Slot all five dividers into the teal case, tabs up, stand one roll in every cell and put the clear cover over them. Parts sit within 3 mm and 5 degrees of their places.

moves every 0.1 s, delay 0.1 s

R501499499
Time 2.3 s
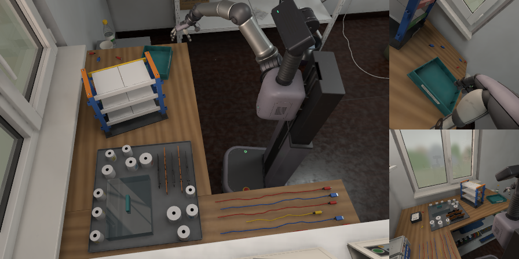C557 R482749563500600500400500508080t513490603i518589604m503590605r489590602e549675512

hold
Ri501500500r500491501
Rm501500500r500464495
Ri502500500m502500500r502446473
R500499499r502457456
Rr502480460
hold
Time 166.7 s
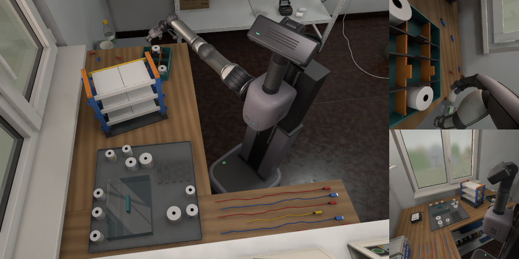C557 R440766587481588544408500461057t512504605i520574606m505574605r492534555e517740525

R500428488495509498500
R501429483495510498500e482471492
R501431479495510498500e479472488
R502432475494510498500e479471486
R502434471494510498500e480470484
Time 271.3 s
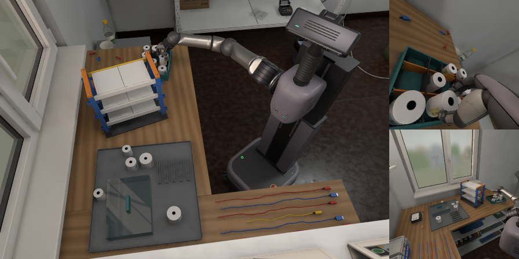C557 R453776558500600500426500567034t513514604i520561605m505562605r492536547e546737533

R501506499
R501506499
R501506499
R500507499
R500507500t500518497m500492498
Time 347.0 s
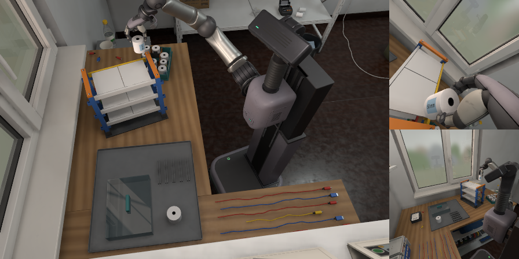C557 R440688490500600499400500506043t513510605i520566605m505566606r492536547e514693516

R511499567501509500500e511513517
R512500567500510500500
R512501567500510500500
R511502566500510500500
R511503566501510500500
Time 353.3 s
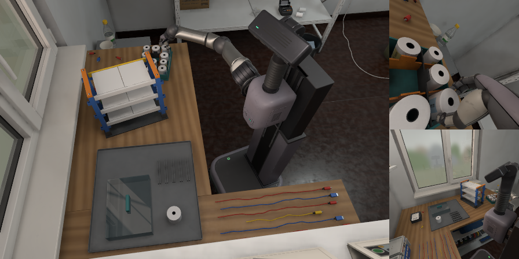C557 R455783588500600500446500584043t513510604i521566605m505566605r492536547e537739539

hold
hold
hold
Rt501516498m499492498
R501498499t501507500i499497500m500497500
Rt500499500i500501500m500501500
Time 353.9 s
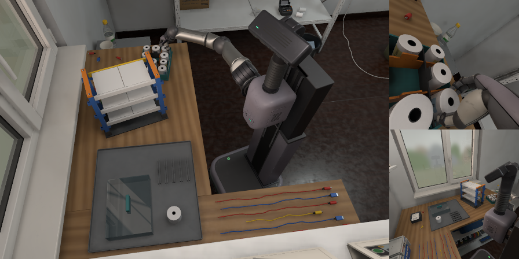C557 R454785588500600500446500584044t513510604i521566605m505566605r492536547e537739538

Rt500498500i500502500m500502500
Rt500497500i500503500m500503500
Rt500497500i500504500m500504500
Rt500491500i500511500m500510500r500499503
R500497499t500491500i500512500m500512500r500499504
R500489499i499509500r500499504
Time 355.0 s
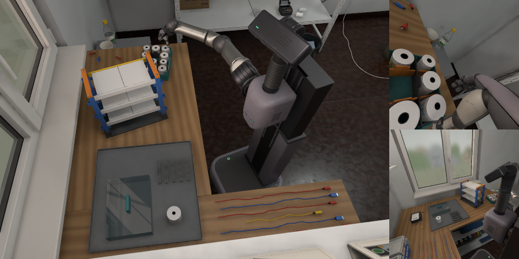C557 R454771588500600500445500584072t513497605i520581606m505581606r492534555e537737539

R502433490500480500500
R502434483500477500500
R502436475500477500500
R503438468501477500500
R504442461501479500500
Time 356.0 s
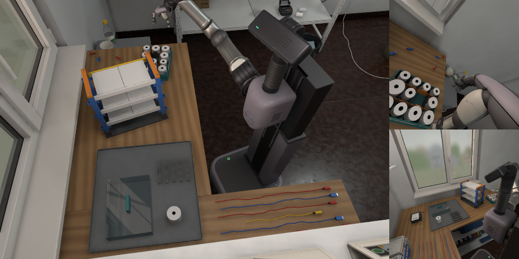C557 R457723563500600500408500540072t513497605i520581606m505581606r492534556e532728538

R506467439500484499500
R506470437500485500500
R506473436499486500500
R506475435499486500500
R506478434499486499500
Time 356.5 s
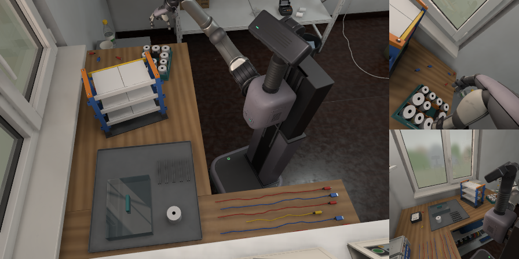C557 R459710537500600500402500519072t513497605i520581606m505581606r492534556e530723537

R506480433500487499500
R506483432500487500500
R507485432500488500500
R507487431499488500500
R507489431499488500500
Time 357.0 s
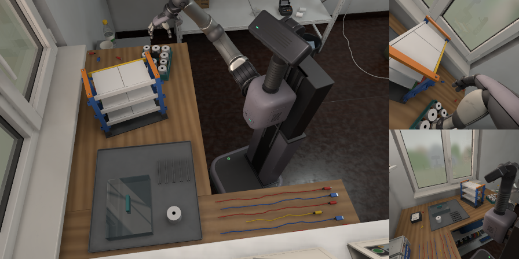C557 R461702509500600501400500500072t513497605i520581606m505581606r492534556e526716534

R506491431499488500500
R507492431500488500500
R507494431500489500500
R507495430500489500500
R506497430499489500500
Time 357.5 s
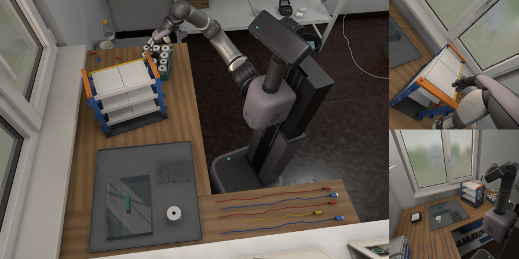C557 R464699481500600500401500483072t513497605i520581606m505581606r492534556e521707529

R507498430499489500500
R507499431500490500500
R507500431500490500500
R507501430500490500500
R507503430499490500500
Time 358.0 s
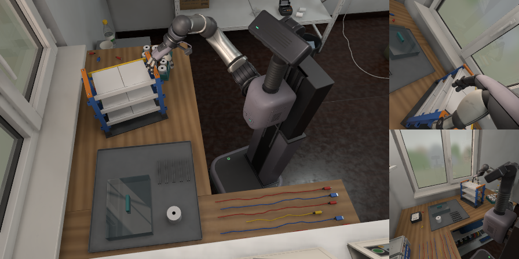C557 R467698452500600501405500468072t513497605i520581606m505581606r492534556e515696518

R507504431499490500500e483481462
R507505431499491500500e483484460
R507507431500491500500e483486457
R507508431500491500500
R507510431500491500500
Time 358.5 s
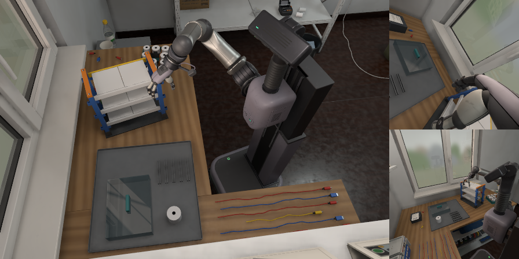C557 R469700423500600500410500456072t513497605i520581606m505581606r492534556e508687502

R507512431499491500500
R507514432499491500500e490495450
R507516433499491500500e491499449
R507518433500491501500e492502448
R507521434500491501500e494504447
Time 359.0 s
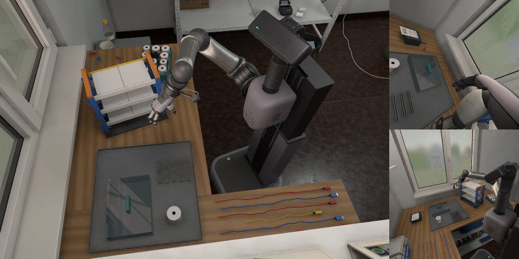C557 R472706394501600500417501444072t513497605i520581606m505581606r492534556e504683481

R508523435500492501500e497507447
R507526436499492500500e499511447
R507529438499492500500e501515447
R506532439499492500500e503518448
R506536441500492500500e505521449
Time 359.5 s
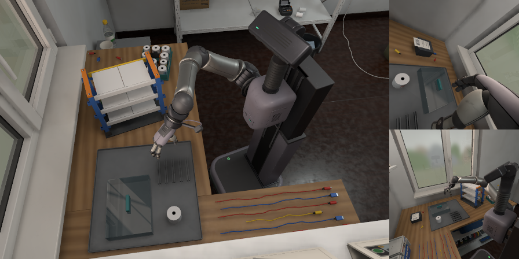C557 R474717367501600500424501435072t513497605i520581606m505581606r492534556e502687458

R506539443500492501500e507524450
R506543447499492501500e507528453
R506547451499492501500e508532457
R506551456499492500500
R505555461500492500500
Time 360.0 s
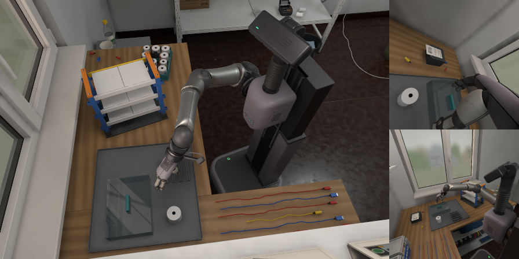C557 R476734345500600500432500426072t513497605i520581606m505581606r492534556e505697438

R504559468500492500500
R503562475500492501500
R502565484499493501500
R502564490499494501500e498536492
R502558495499496500500
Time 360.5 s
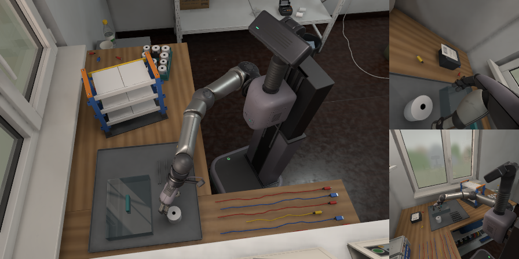C557 R477760333500600500441500419072t513497605i520581606m505581606r492534556e509712425

R502548498
R501534500
R501522501
R501511501
hold
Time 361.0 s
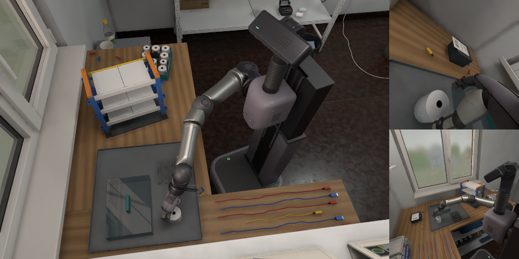C557 R478777332500600500443500418072t513497605i520581606m505581606r492534556e508722424

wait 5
R500499501
hold
hold
hold
R501504500
R501510500
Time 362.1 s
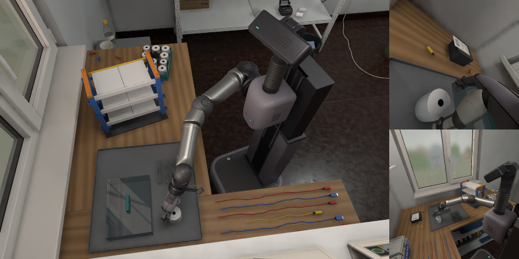C557 R478778332500600500443500418072t513497605i520581606m505581606r492534556e508723424

R502516499
R501518498
R501516499
R501511499
hold
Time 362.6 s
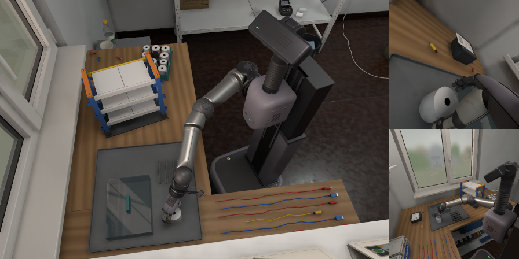C557 R478784332500600500443500418072t513497605i520581606m505581606r492534556e509726423

hold
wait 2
R501500500t500505500i500496500m500496500
hold
R501501500i500496500m500496500
Rt499504500i500496500m500495500
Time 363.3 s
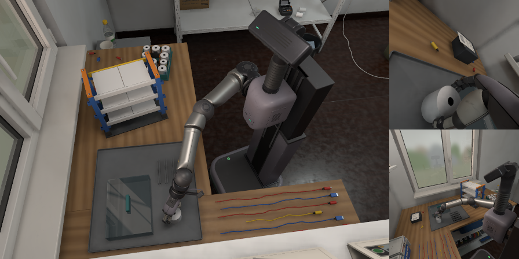C557 R478785332500600500443500418064t513501605i520578606m505578606r492534556e509727423

Rt499504500i500496500
R500499501t500504500i500496500m500495500
Rt500499500i500496500m500495500
Ri500496500m500495500
Rt500503500i500500499m500499500
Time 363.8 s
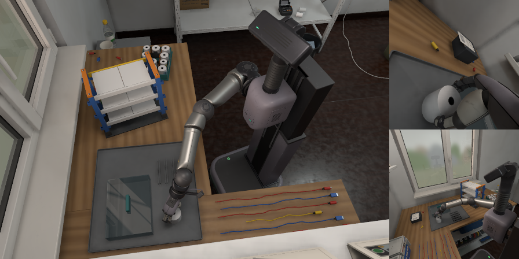C557 R478786332500600500443500418057t513503605i520573606m505572606r492534556e509727423

Rt500512500i500499500m500498499r500500498
Rt501519499i499496500m500495499
R501499500t501519498i499492500m500492498r500500497
Ri499489499m500489498
Rr500500498
R501493500r500500498
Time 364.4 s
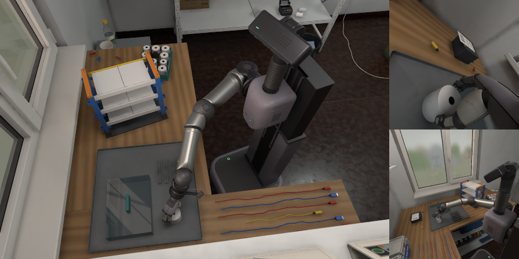C557 R478786332500600500443500418053t513506604i520572605m505572605r492534553e509727423

R501482500t500518499i499491500r500500498
R501466500e497484503
R501451500m500491499r500500498e498476504
R501438501e498472504
R501431501e501471503
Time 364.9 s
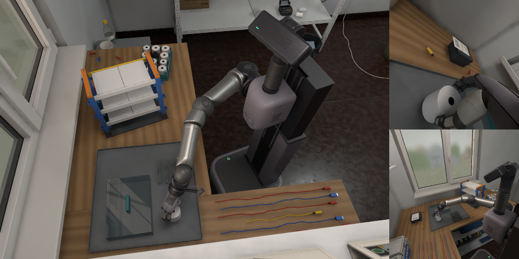C557 R478774331500600500443500418053t512506605i520572605m505572605r492534550e509723423

R501429502500502500500t501519498r500501498e505470501
R501429504500507500500
R500429507500510500500
R500429511500512500500
R498431517500513500500r499501499
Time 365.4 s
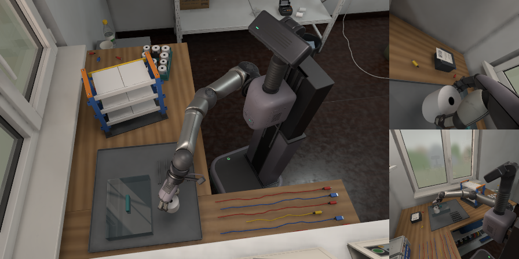C557 R477745333500600500437500422053t512506605i520572605m505572605r492535548e511709424

R498433523500513500500
R496435530500513500500
R496438535500513500500e500469521
R495442541500512500500
R494446545500512500500
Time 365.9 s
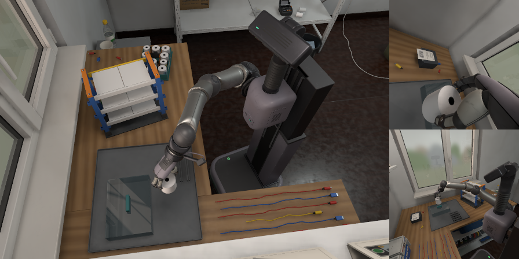C557 R476718344500600500423500436053t512506605i520572605m505572605r491536547e514695428

R493449549500512500500
R493453552500512500500
R493456556500511500500e494477540
R492460558500511500500e494480543
R491464560500511500500e495483544
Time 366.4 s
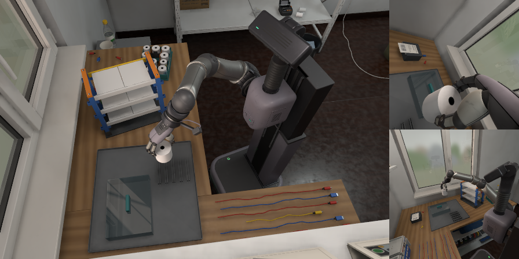C557 R472698365500600499414500449053t512506605i520572605m505572605r491536547e512683443

R491467562501511500500e497484545
R491471563501511500500e498487546
R491473565501511500500e499489546
R491477565500511500500e500493546
R491479566500510500500e501495546
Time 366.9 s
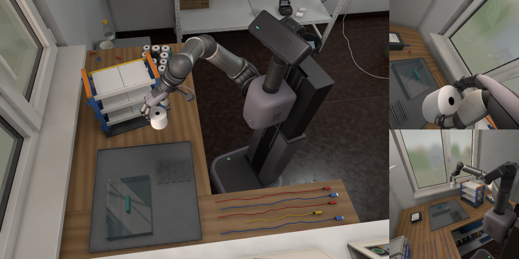C557 R468686391500600500407500464053t512506605i520572605m505572605r491536547e510677463

R491482567500510500500e502498546
R491484567501510500500e504500545
R491487568501510500500e504503543
R490488568501510500500
R490491568500510500500
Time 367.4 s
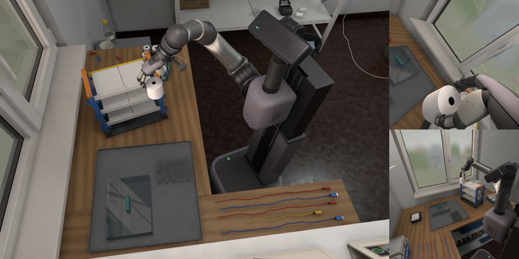C557 R463679420500600500402500478053t512506605i520572605m505572605r491536547e511676482

R490493568500511500500
R491495568500510500500e506511538
R491496568501510500500e506512535
R490498568501510500500e506514533
R490499568501510500500e507514531
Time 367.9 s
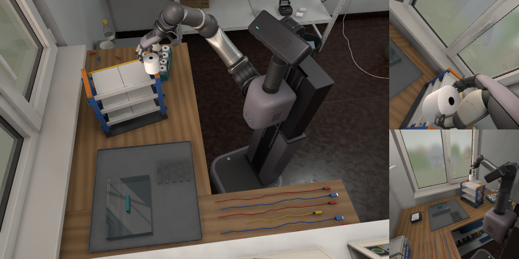C557 R458677449500600500400500493053t512506605i520572605m505572605r491536547e513680499

R490501568500511500500
R490502568500511500500
R491504568500510500500
R491506567501510500500
R490508567501510500500
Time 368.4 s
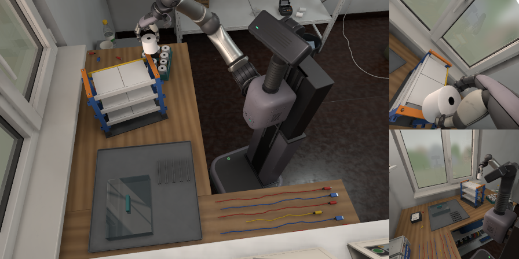C557 R454678478500600499400500508053t512506605i520572605m505572605r491536547e517686512

R490510567501510500500e505518520
R490513567500510500500
R490515566500511500500
R491517565500511500500
R491520564501511500500
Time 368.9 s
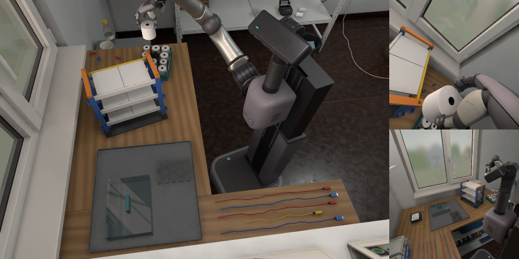C557 R449683507500600499403500523053t512506605i520572605m505572605r491536547e520693521

R491523564501511500500
R491526563501511500500
R491529561500511500500
R491532559500511500500
R492536557501511500500
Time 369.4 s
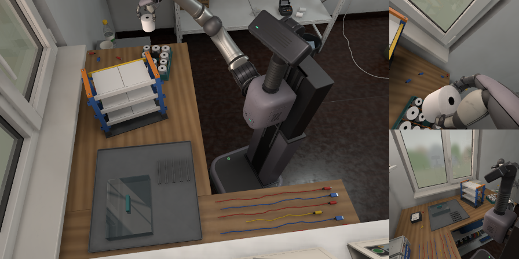C557 R445694534500600499407500538053t512506605i520572605m505572605r491536547e522700526

R492539555501511500500
R492543552501511500500
R493546550501512500500
R494550546500512500500
R495553541500512500500
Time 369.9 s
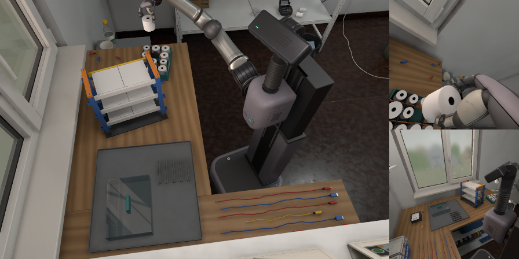C557 R441712557500600500415500552053t512506605i520572605m505572605r491536547e522708530

R495557536500512500500
R496560531501513500500
R497563525501513501500
R498565518501513501500
R499566512500512501500
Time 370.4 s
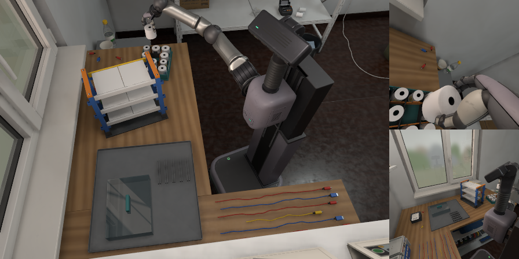C557 R439738571500600500426500567053t512506605i520572605m505572605r491536547e524717533

R500567507500511500500
R500563502500508500500
R501554500500505500500
R501541499
R501528499
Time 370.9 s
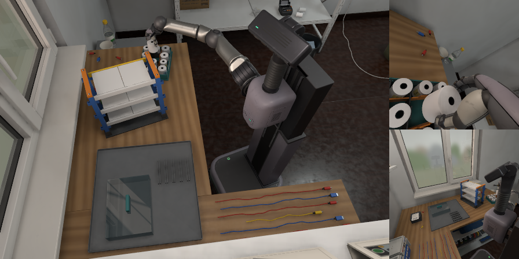C557 R438764574500600500435500576053t512506605i520572605m505572605r491536547e526726535

R501516499
hold
hold
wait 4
R502498498
hold
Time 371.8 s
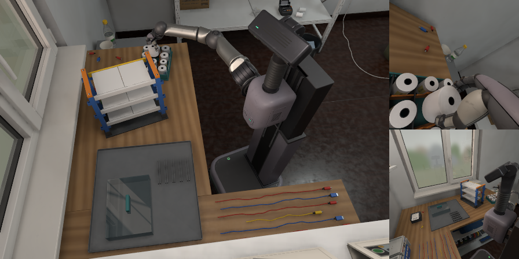C557 R438770574500600500435500576053t512506605i520572605m505572605r491536547e527727535

hold
hold
R500498498
R500499497
R500499496
R501501496
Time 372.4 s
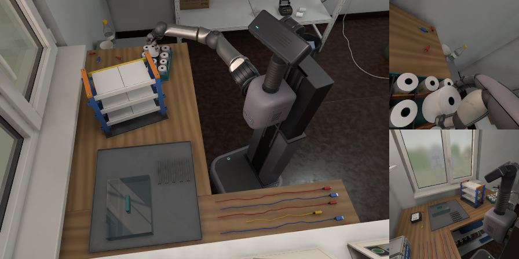C557 R438770573500600500435500576053t512506605i520572605m505572605r491536547e527727535

R501502497
R501503498
R501504499
R501505499
R501506499
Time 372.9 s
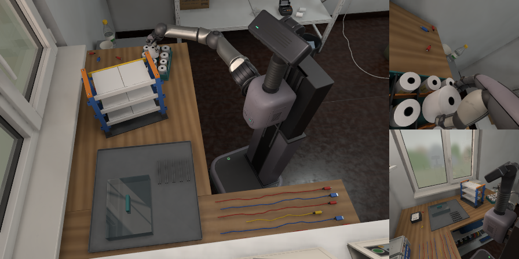C557 R438772573500600500435500576053t512506605i520572605m505572605r491536547e527728536

R501506499
R501506499
R501505499
R501506499
R501506500
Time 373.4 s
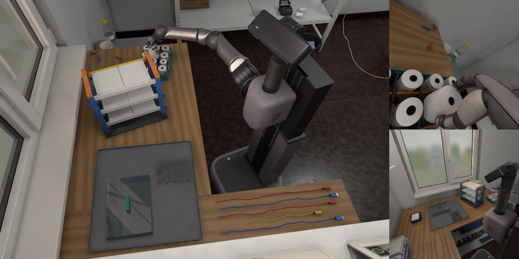C557 R438775573500600500435500576053t512506605i520572605m505572605r491536547e527728536

R501506500
R501505499
R501505499
R501506498
R501506499
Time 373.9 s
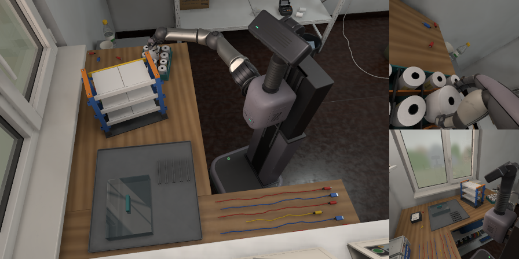C557 R438778573500600500435500576053t512506605i520572605m505572605r491536547e527728535

R500506499
R501506499t502518499
R501506499
R501505499
R501506499
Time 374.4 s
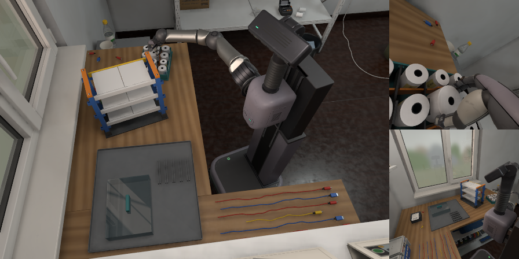C557 R438781573500600500435500576053t513506605i520572605m505572605r491536547e527728535

R501506499
R501506499
R500505499
R501505499
R501503499
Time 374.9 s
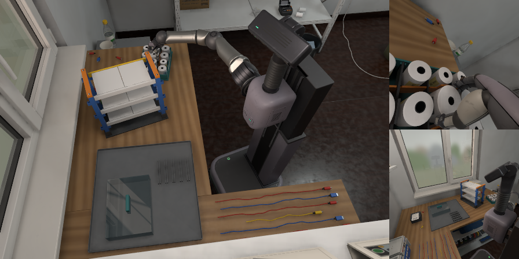C557 R438784573500600500435500576053t513506605i520572605m505572605r491536547e526728535

hold
hold
R501499498t500518498
hold
hold
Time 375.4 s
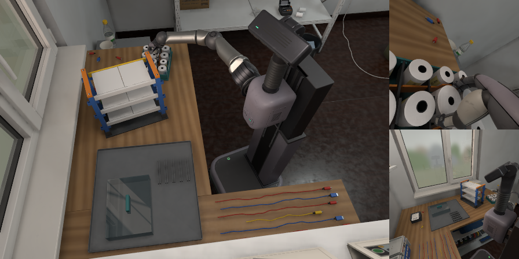C557 R438785573500600500435500576053t513506605i520572605m505572605r491536547e526728535

R501497499
R501496499
R501496500
hold
R501498500
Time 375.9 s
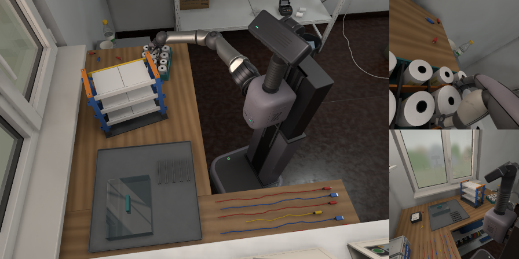C557 R438785573500600500435500576053t513506605i520572605m505572605r491536547e526728535

R501500500
R501501500
R501501499
R501500499
hold
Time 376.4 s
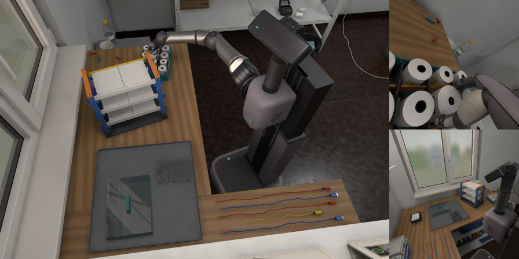C557 R438785573500600500435500576053t513506605i520572605m505572605r491536547e525728535

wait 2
Rt500514499i500493500m500493499
R501498499t500505500i500498500m500498500
Rt500499500i500501500m500501500
Rt500498500i500502500m500502500
Rt500497500i500503500m500503500
Rt500496500i500504500m500504500
Rt500496500i500505500m500505500r500499504
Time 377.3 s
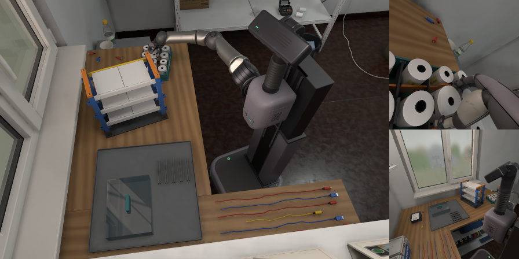C557 R438785573500600500435500576058t513503605i520574605m505574606r491536547e526728535

R501497499t500498500
R501489499r500499504
R501478499r501499505
R501463498
R502449497r500499503
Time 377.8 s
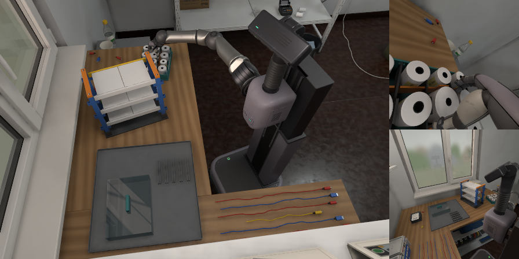C557 R438782573500600500435500576066t513500604i520579605m505579606r491534552e526728535

R505441495r500500502
R507437494
R509436493
R510435492
R511435490
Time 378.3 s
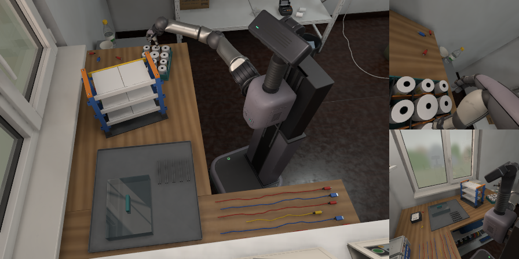C557 R440759572500600500435500576066t513500605i520579605m505579606r492534555e528728536

R512436490
R512436489
R512436489
R512437489
R512437489
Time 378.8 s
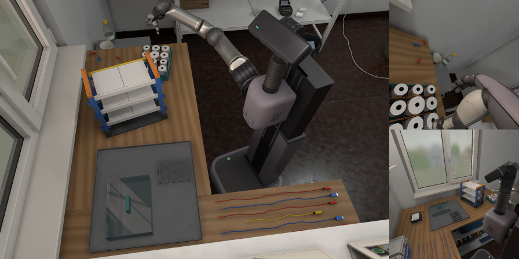C557 R445733568500600500435500576066t513500605i520579605m505579606r492534556e526722535

R512437490e489469488
R512438489e489467486
R510446490
R508455491
R506468494
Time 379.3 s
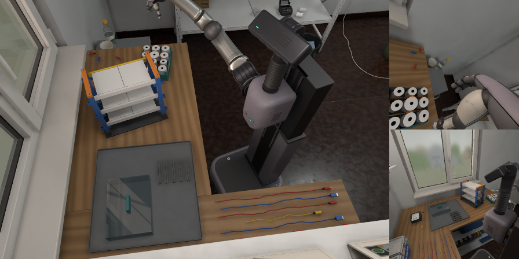C557 R449707564500600500435500576066t513500605i520579605m505579606r492534556e523709530

R505479496
R503489497
hold
hold
hold
